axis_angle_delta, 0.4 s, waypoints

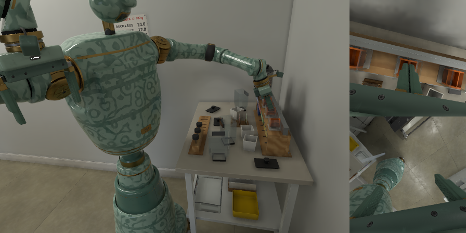R 250 -341 456, 0 0 -100, 0 -100 0, 110. L 514 485 162, 35 14 -93, 40 -92 1, 1. Base. Camera 730 -490 610, -58 68 -45, 79 61 -10

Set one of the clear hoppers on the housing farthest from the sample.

right position: 0.0 0.0 0.0
left position: 0.0 -0.1 0.7; gripper: 1.6
base: 0.0 0.0 0.0
